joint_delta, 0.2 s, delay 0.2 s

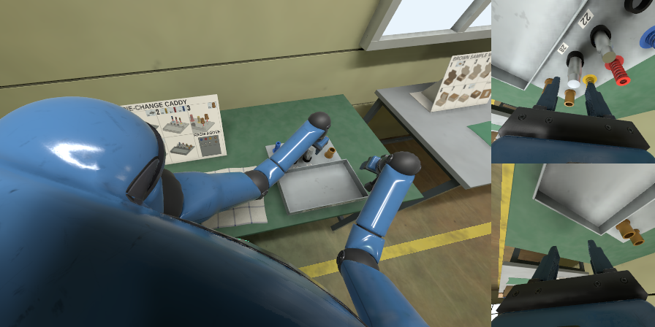R joints -3 26 94 -1 -90 2, 678 -189 134, 50 0 -86, -2 100 -1, 56. L joints -15 35 76 0 -91 0, 682 56 103, 33 -8 -94, 26 97 0, 50. Torso joints 668. Base. Camera 88 39 760, 45 30 -84, 55 -83 0

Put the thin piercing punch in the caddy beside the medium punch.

R498500501499500502500 L549466642507418480493 B500500500
